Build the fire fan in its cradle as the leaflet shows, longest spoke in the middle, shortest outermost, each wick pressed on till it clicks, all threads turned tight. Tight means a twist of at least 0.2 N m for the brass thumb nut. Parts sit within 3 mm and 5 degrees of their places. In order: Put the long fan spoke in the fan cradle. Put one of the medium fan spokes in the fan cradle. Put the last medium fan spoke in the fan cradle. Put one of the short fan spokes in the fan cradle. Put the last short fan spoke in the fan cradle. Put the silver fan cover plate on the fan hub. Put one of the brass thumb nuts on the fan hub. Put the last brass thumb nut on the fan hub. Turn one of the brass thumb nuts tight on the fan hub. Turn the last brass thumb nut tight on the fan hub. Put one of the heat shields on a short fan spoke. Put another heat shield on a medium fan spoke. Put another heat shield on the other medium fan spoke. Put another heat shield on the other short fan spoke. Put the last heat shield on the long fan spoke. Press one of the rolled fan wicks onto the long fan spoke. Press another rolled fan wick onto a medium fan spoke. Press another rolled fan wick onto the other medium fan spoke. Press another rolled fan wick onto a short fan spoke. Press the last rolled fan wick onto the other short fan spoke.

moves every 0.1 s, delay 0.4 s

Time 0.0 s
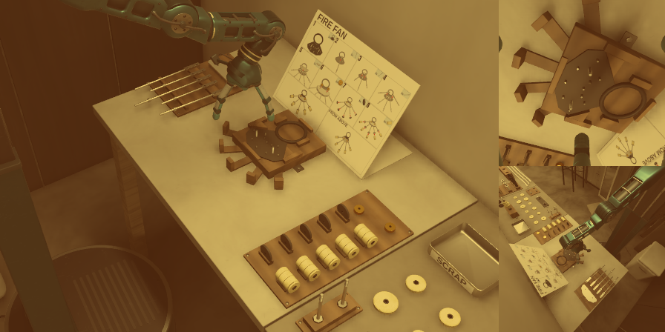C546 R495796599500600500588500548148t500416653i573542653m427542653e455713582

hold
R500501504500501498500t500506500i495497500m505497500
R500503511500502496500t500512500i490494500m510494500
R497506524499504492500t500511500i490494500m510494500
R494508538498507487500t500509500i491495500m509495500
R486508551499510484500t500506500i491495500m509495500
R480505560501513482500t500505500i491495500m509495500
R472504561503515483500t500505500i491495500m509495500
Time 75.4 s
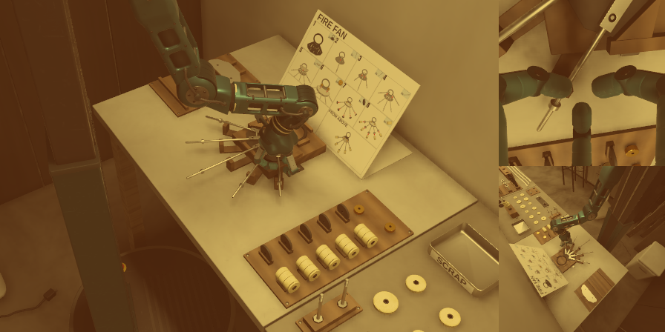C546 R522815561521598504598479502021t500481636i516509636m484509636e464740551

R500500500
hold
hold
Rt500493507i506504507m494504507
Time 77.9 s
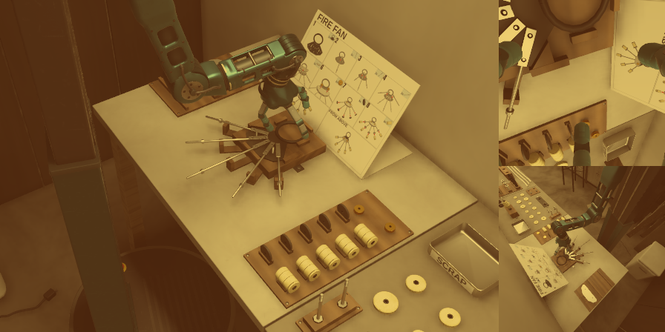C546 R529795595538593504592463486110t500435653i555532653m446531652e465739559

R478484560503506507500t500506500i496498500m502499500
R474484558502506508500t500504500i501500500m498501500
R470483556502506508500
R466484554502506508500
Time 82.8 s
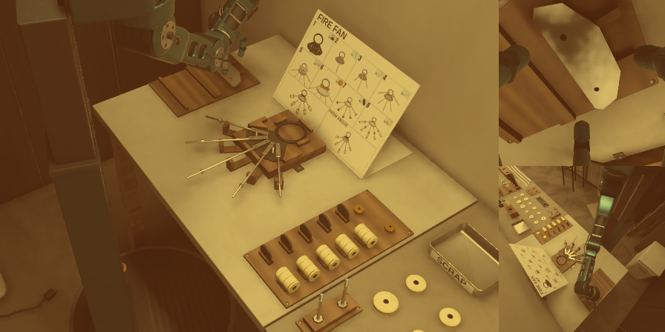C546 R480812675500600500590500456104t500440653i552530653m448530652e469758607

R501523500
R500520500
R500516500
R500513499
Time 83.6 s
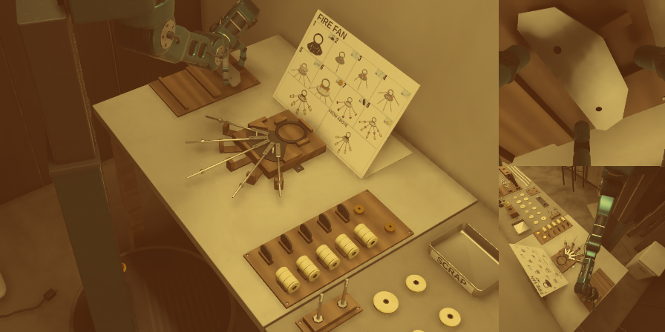C546 R480823675500600500590500456104t500440653i552530653m448530652e469757607

Rt500508500i490494500m507496500
hold
Ri490494500
Ri491495500
Ri491495500
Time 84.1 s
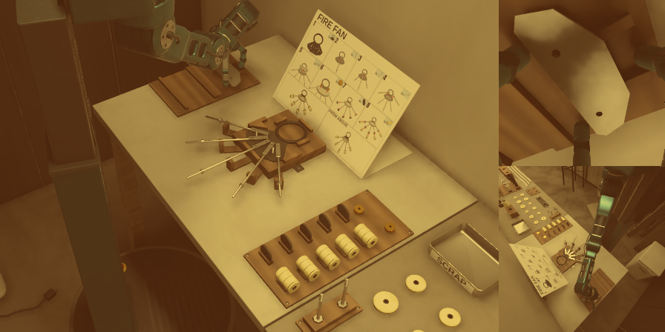C546 R480824675500600500590500456096t500443653i548528653m451529652e469757607

Ri492495500
Ri492495499
Rt500502499i491495498m501499500
Rt500503499i490494498m502499500
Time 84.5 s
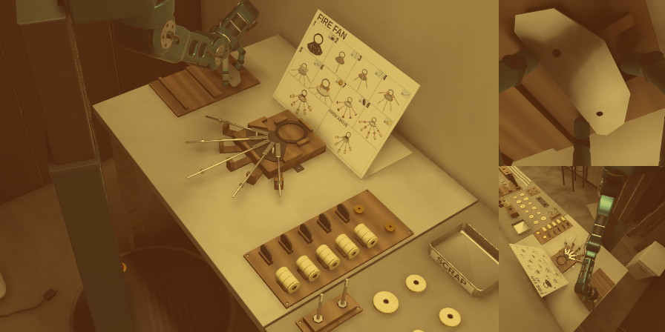C546 R480824675500600500590500456083t500447653i538522653m454526652e469757607

Rm503498500
Rt500504499i490494498m504498500
Rt500504500
R500498500m505497500
R500488500
R500475500
R500462500
R500455500
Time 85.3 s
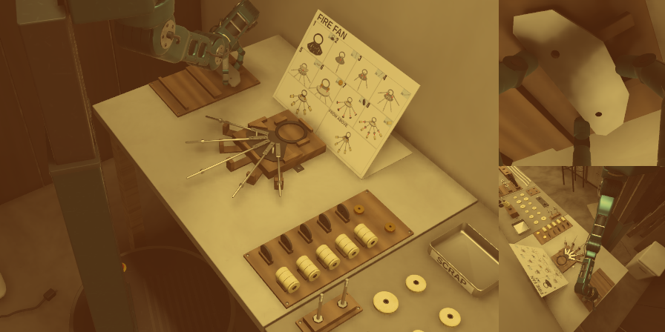C546 R480824675500600500590500456081t500448652i537521653m454526653e469757607

R502452500500498499500
R505452500502495498500
R511455500507489494500
R518460501512482490500
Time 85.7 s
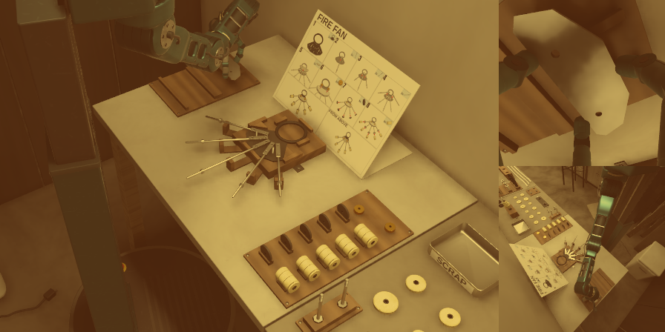C546 R480813675500600501590501456081t500448652i537521653m455526653e469758606

R523467504516479486500
R526472509518479483500
R527477512518480481500
R528479513517481478500
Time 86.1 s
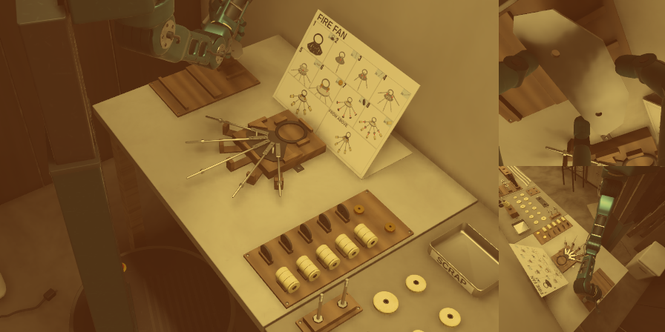C546 R483794675505600508594498466081t500448652i537521653m455526653e470756607

R528482510516481476500
R528484506513481474500
R527487500509481472500
R525490496506481471500
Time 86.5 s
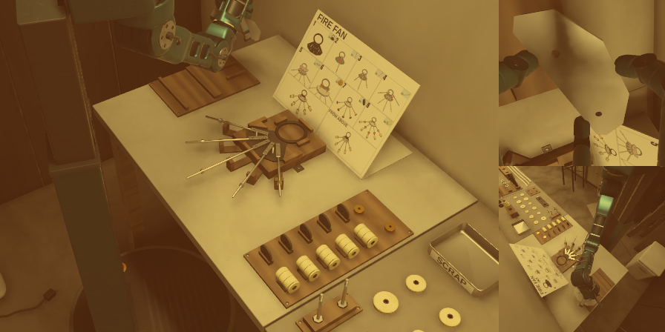C546 R494782680523590536597479492081t500448652i537521653m455526653e472758605

R521496491502481472500
R519500488499481473500
R517503486497482473500
R515503486496483474500
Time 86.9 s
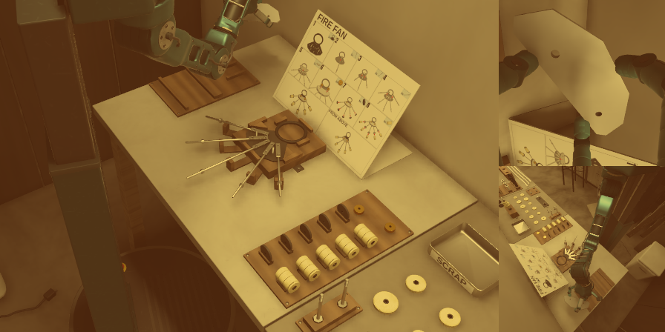C546 R506776682540570559582444511081t500448652i537521653m455526653e471762600

R509501487496483477500
R505498486495482479500
R502497485493481480500
R501497483491481480500
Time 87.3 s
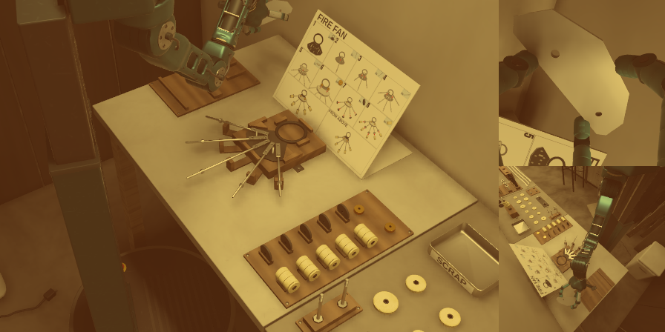C546 R514776677547554570549418530081t500448652i537521653m455526653e469768594

R500499480490482481500
R500501478489482482500
R499503475487482482500
R499503472484482481500
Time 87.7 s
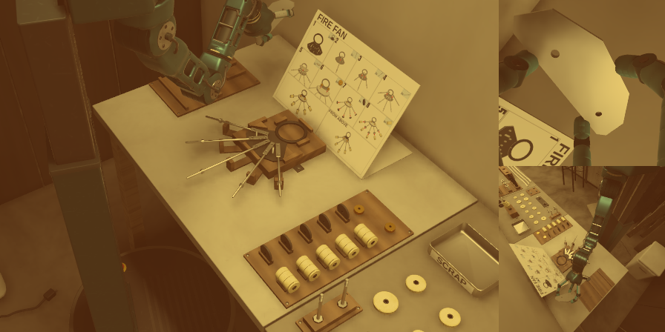C546 R516775671541547578509413548081t500448652i537521653m455526653e467772589

R501499464481484480500
R503495457478485479500
R504495451474486479500
R504500447471486481500
